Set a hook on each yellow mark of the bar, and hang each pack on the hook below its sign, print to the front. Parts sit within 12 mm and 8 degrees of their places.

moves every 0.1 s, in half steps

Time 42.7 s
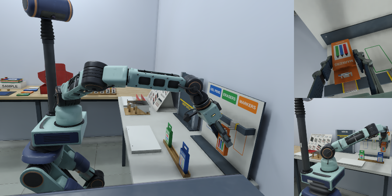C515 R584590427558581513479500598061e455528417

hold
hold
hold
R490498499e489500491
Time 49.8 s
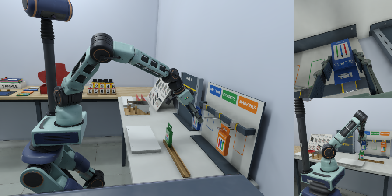C515 R572590486559580513479500598057e456504441

hold
R500500500502500500521
hold
hold
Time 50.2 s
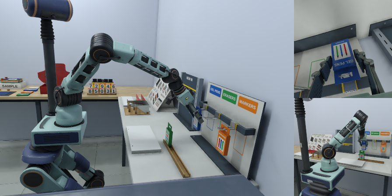C515 R572590486559580513479499598071e456504440

hold
hold
hold
R498498498
R479494496e483490496
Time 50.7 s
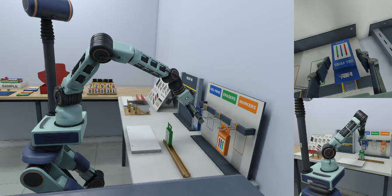C515 R571590486559580513479499598078e455504440

R459490492e465476494
R434486483498500500500e443464492
R413484477498500502500e425456490
R398486471499500506500e412456489
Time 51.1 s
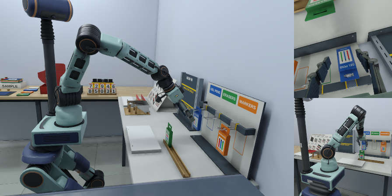C515 R556586482559580513479500598078e443496439

R394494465499500508500e410460489
R400504466499500508500e416470489
R414512471499500506500e431480491
R439520478
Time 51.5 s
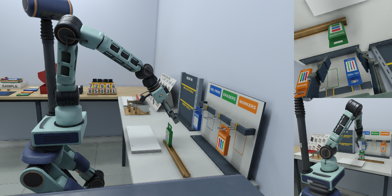C515 R536587475556582512480500598078e425489438

R462522486500500504500
R481516494
hold
R500500500
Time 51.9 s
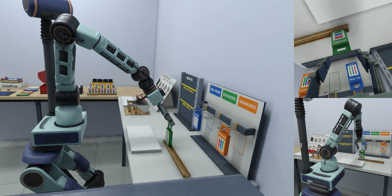C515 R532589474555583512480500598078e422488438

hold
R500502500
R502516500
R502534500
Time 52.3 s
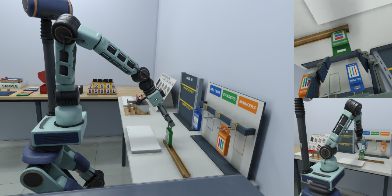C515 R532592474555583512480499598078e423488438

R504552500
R504560502
R504562502
R502554500e539500530
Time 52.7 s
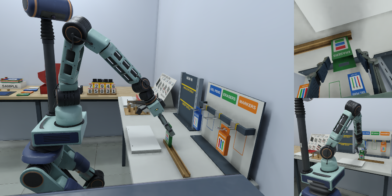C515 R533603474555583512480499598078e431488443

R502542500
R500528500500498500500
R500514502
hold
